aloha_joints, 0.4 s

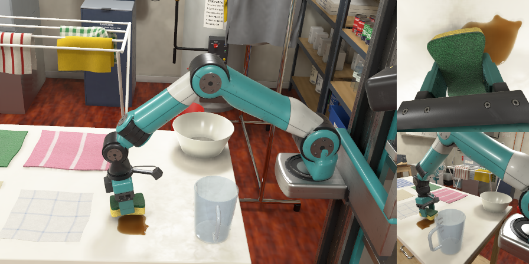R joints -3 55 84 2 48 -10, 742 -83 45, -13 -3 -99, -19 98 0, 53. Torso joints 754. Camera 644 1009 892, -7 -87 -48, -100 4 7
[-0.045, 0.964, 1.471, 0.030, 0.843, -0.167, 0.57, 0.754]

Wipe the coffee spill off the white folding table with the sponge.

[-0.044, 0.998, 1.464, 0.028, 0.815, -0.166, 0.54, 0.754]
